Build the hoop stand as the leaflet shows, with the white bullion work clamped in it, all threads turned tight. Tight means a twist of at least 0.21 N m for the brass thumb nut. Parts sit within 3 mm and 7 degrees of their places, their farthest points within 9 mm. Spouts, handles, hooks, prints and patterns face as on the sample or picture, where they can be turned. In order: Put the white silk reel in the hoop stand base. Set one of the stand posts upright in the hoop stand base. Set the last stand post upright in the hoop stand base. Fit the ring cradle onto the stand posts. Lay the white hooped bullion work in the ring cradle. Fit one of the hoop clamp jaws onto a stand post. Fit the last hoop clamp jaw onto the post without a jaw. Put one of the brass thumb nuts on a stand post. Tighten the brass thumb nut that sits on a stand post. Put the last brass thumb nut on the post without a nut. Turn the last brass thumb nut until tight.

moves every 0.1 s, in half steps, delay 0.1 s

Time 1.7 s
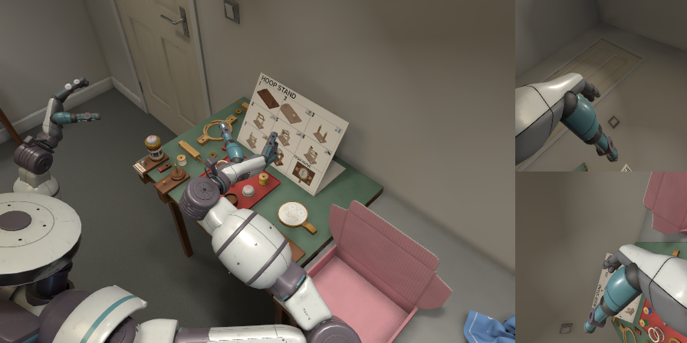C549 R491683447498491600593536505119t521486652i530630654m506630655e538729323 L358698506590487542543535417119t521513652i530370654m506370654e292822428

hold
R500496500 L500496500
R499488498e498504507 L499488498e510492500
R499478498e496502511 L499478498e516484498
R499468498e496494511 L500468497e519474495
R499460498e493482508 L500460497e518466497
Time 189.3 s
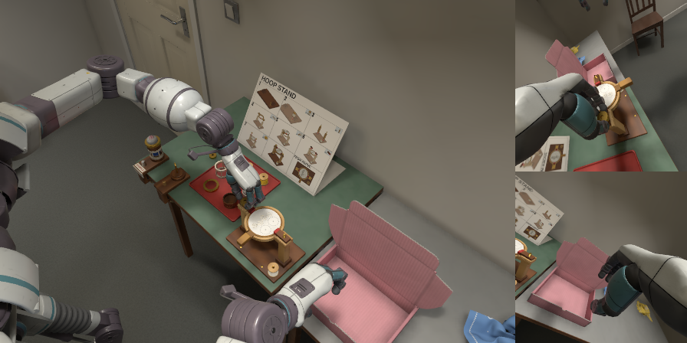C549 R531708341531594515570467564056t521520653i530596655m506596654e445676213 L486742437500600501431500573021t522463653i534421654m509422654e376685520

L500502500497582502500
L503502500498586501500e562510473
L502502499498594501500
L502500499500604503500
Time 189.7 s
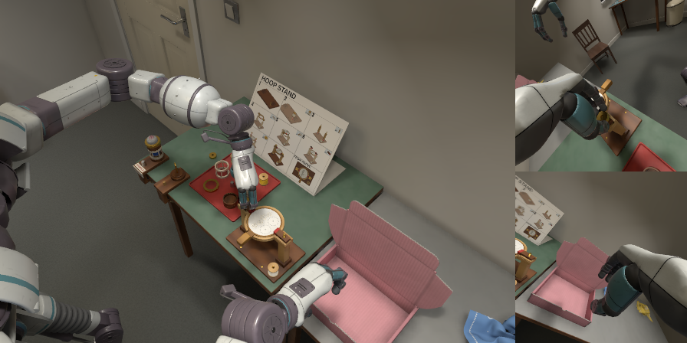C549 R531708341531594515570467564056t521520653i530596655m506596654e445676213 L486742437500600500483500599021t522463653i534421654m509422654e386688515

L502502499500610503500t499488497e603504444
L503500498500612503500
L502500499500600503500
L500500497502578503500e572490453
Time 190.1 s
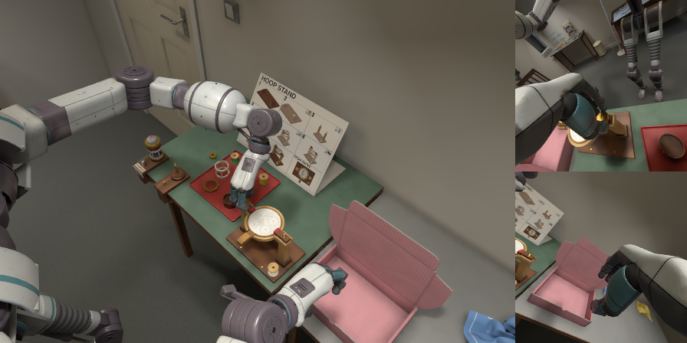C549 R531708341531594515570467564056t521520653i530596655m506596654e445676213 L486742437500600499547501588021t522463653i534421654m509422654e401688507

L500500500502550503500
hold
hold
hold
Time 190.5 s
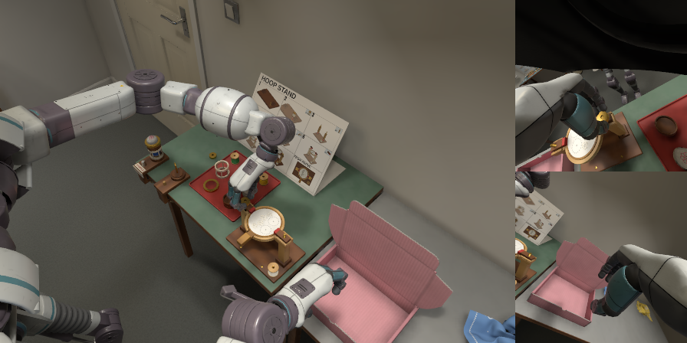C549 R531708341531594515570467564056t521520653i530596655m506596654e445676213 L486742437499600500571501571021t521463653i534421654m509422654e410687500

hold
L499500498500502500500t500492498i500504499m500504499
L499500498500500500500t500498500i500501500m500501500
L500500500500482500500t500501500i500499500m500499500
L500502500500456500500
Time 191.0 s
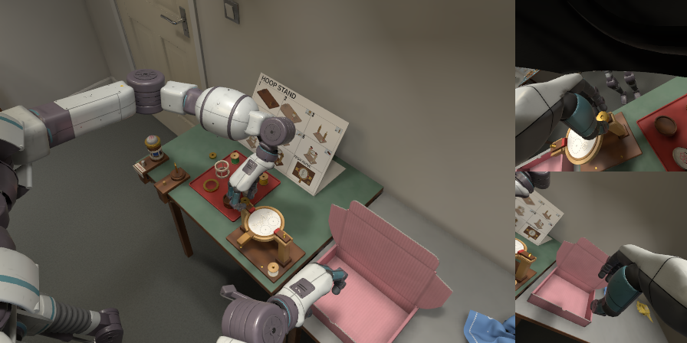C549 R531708341531594515570467564056t521520653i530596655m506596654e445676213 L486742437499600500570501571022t521464653i534421654m509422654e410687500

L500502503500426500500t500501500i500499500m500499500e438506544
L498502504500404500500i500499500m500499500
L498500504499392498500t500503500i500496500m500497500e400500561
L498498501500390497500i500496500m500497500
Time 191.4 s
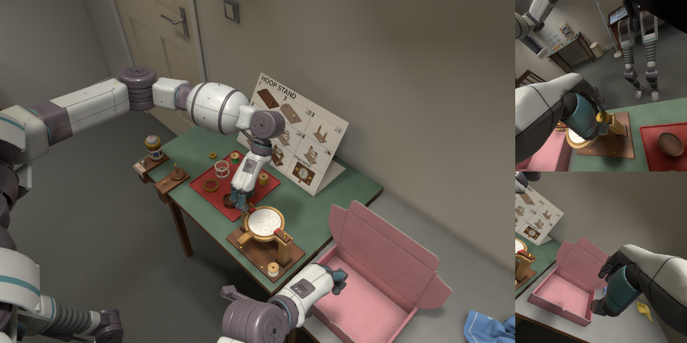C549 R531708341531594515570467564056t521520653i530596655m506596654e445676213 L486743437498600501533500594025t521465653i534420654m509420655e401688507

L497498500499394496500i500497500
L496500498498402497500m500497500e414488543
L499500498498410497500t501501500
L500498500498416497500
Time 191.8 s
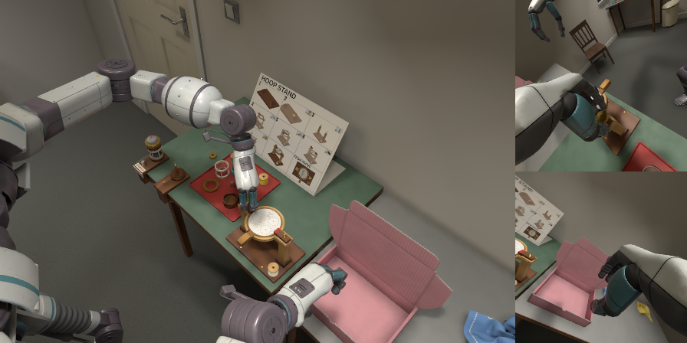C549 R531708341531594515570467564056t521520653i530596655m506596654e445676213 L486743437498600501462499593031t521468653i534416654m509417654e383687517

L499500498498422497500e454510512
L499500498500422497500e462548499
L500500497500420497500e473584485
L500502497500418497500e485590477
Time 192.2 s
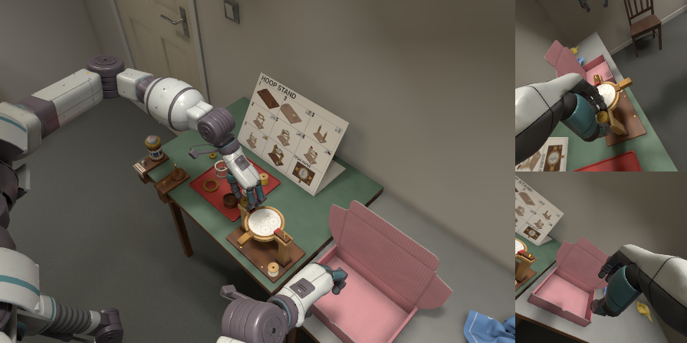C549 R531708341531594515570467564056t521520653i530596655m506596654e445676213 L486742437499600499419500559032t521468653i534416654m509415654e374688520

L500502500502414499500
L502498499503408498500
L500500497504402499500
L500502497504396499500i500499500
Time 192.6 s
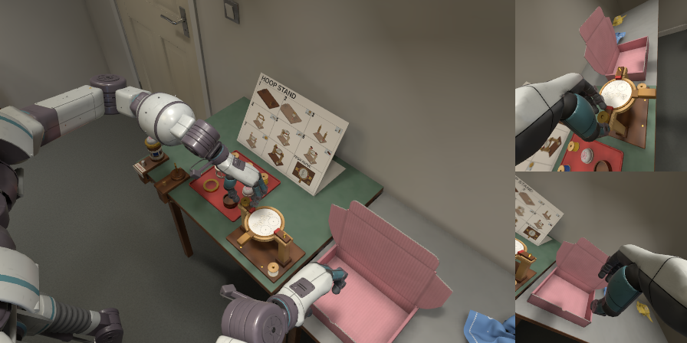C549 R531707341531594515570467564056t521520653i530596655m506596654e445676213 L486742437500600499400500503032t521468653i534416654m509415654e374702515

L502498499504404499500t500496500i500502500m500504500e576544447
L502500499504422499500t500495500i500503500m500505500
L502500499503450500500m500505500
L500502500503476500500t500501500i500504500m500505500
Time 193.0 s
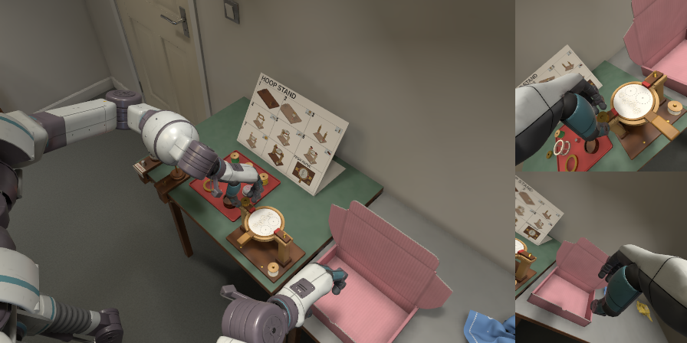C549 R531708341531594515570467564056t521520653i530596655m506596654e445676213 L486742437501600499418501443028t522466653i534417654m509418654e386711506

L500500500503504500500m500503500
L498500501503532500500i500504501m500500499
L498500501501562502500t500496499i500499500m500501499e450466543
L498500501498590501500t501492499i499500500m500503499
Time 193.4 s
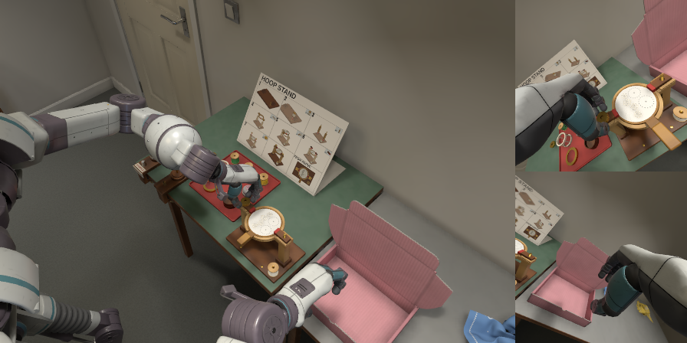C549 R531708341531594515570467564056t521520653i530596655m506596654e445676213 L486743437501600500416501446025t521467653i534421655m509421654e384710507

L498498501497602500500t501488498i499502499m500505499
L500498503496602498500t501488497i499505498m500506498e434452545
L501498502496596498500t500489497i499506498
L501498502496592501500t499488497i499507498m500508497e477454525
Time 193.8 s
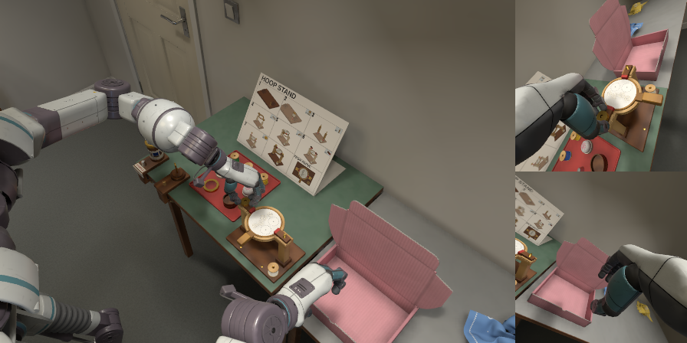C549 R531708341531594515570467564056t521520653i530596655m506596654e445676213 L486743437500600501400500503021t523463653i533420654m509422654e375703514

L501498502496588501500e497434522
L501498502496584501500e515424519
L502496503497582500500
L501498502496580501500
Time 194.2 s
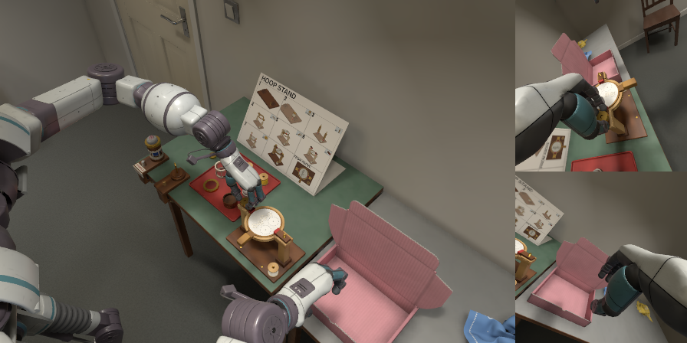C549 R531708341531594515570467564056t521520653i530596655m506596654e445676213 L486743437500600501420500560021t522463653i533421654m509422654e373691519

L503498500496584501500
L503498500498590501500e562508473
L502498499498598501500
L502498499500604503500
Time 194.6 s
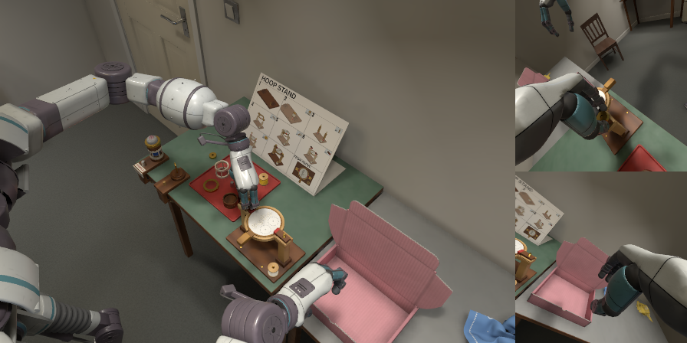C549 R531708341531594515570467564056t521520653i530596655m506596654e445676213 L486743437500600500473500596021t522463653i533421654m509422654e386691514

L503498498500610503500e604500446
L503498498500612503500
L502496496500600503500
L500496497501580502500e572486453
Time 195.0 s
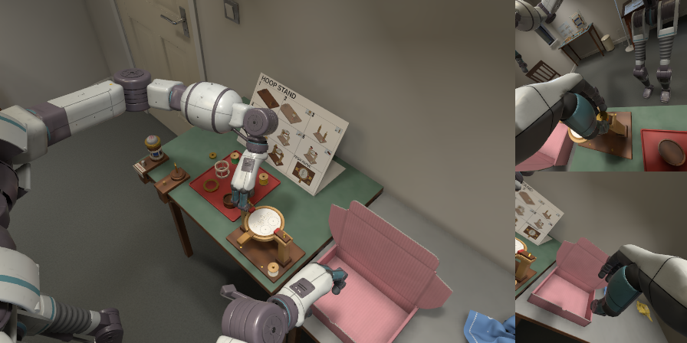C549 R531708341531594515570467564056t521520653i530596655m506596654e445676213 L486743437500600500537500593021t522463653i533421654m509422654e400691506

L499496498501552502500
L500496500502526503500i500505499
hold
hold
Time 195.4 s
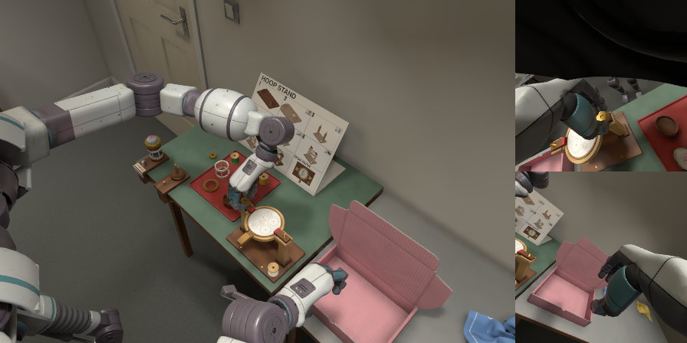C549 R531708341531594515570467564056t521520653i530596655m506596654e445676213 L486743437499600500570501571021t522463653i534421654m509422654e410690500

hold
Lt499489497i499504499
Lm499507498
L497496500
Lt499490498
hold
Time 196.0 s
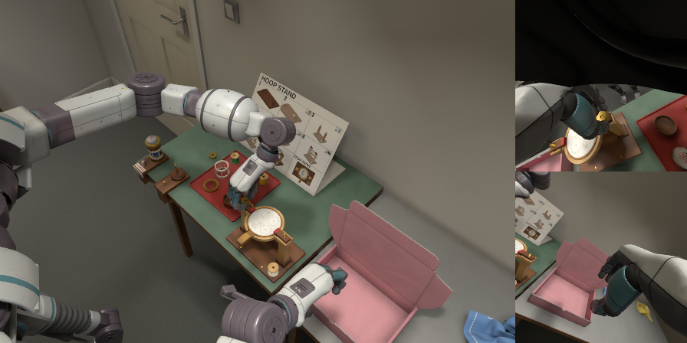C549 R531708341531594515570467564056t521520653i530596655m506596654e445676213 L486743437499600501571501571021t521463653i534421655m509422655e410689499

hold
L500498500500502500500t500495499i500502500m500503499
L500498500500500500500t500500499i500499500m500499500
L500498500500482500500
L500498500500460500500t500501500i500499500m500499500
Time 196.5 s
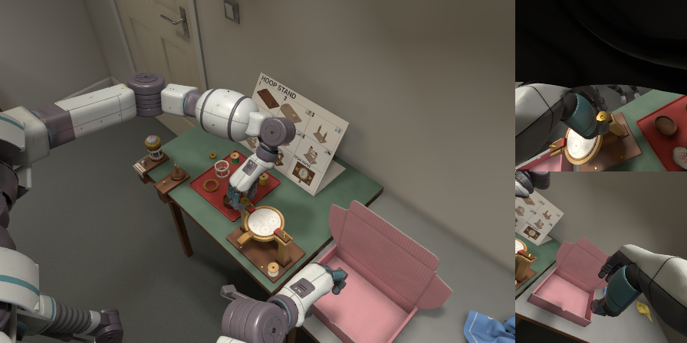C549 R531708341531594515570467564056t521520653i530596655m506596654e445676213 L486742437499600501570501571023t521464653i534420655m509421655e410690500

L498500501499434498500i500499500m500499500e445506540
L497500502500412497500t500501500i500498500
L497500502499400498500t500504500i500495500m500495500
L497500502499398498500t500505500e404502553
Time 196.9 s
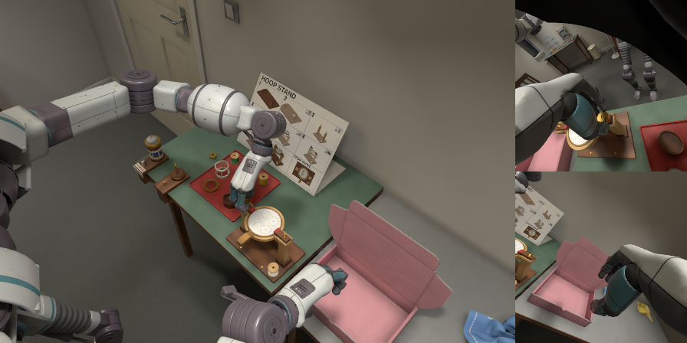C549 R531708341531594515570467564056t521520653i530596655m506596654e445676213 L486742437499600501529499596026t521465653i534419655m509420655e397691508

L500500503499400498500t500503500i500497500
L498500501499400498500
L499500498498406497500e422486537
L499498498499414496500
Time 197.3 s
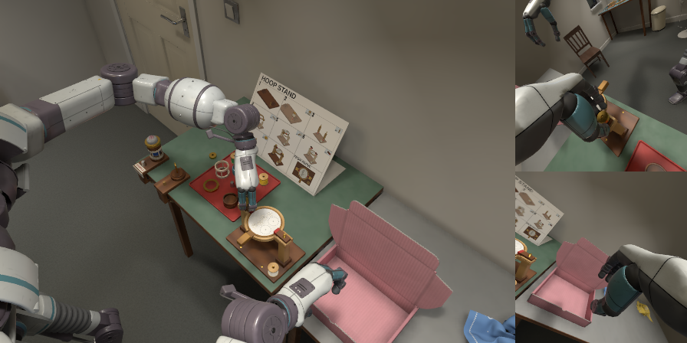C549 R531708341531594515570467564056t521520653i530596655m506596654e445676213 L486742437498600500461499592033t521469653i534415655m509416655e381689517

L500498500499420496500e450496520
L497502500500422497500
L499502498500422497500
L499500498500420497500
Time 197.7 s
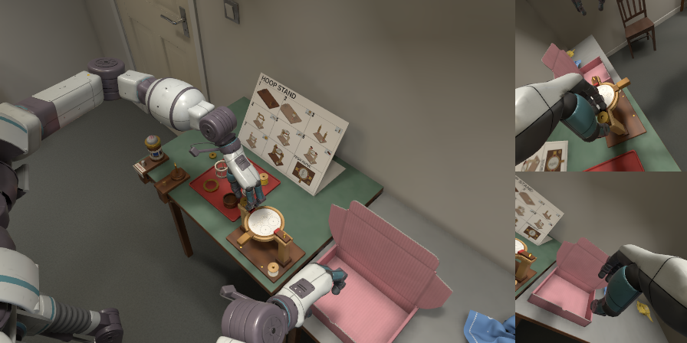C549 R531708341531594515570467564056t521520653i530596655m506596654e445676213 L486742437499600499422500563033t521469653i534415655m509416655e374689520

L500500500502420499500
L500500500502416499500
L502500499502408499500
L502502499503402498500
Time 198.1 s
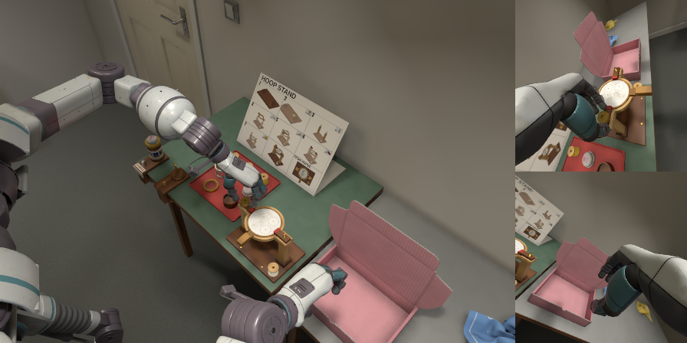C549 R531708341531594515570467564056t521520653i530596655m506596654e445676213 L486742437499600499401500513033t521469653i534415655m509416655e374692518

L503500498504398499500e578542453
L503498498504406499500t500496500i500503500m500504499
L502498499504426499500t500494500i500505500m500506499
L499504498503450500500i500505500
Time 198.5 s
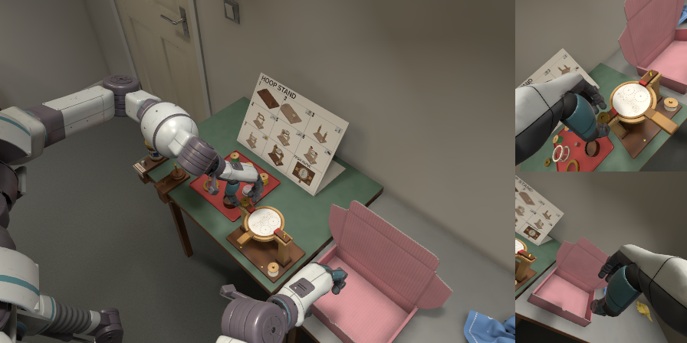C549 R531708341531594515570467564056t521520653i530596655m506596654e445676213 L486742437501600498418500442030t521467653i534416655m509417655e389703508

L500502500503474500500t500499500i500505500m500504500
L500500500503498500500t501498499i499501499m500500499e509494498
L500500500503526500500t501493498i499502499m500502499e483480518
L498500501501556502500t501491498i499502499m500502499
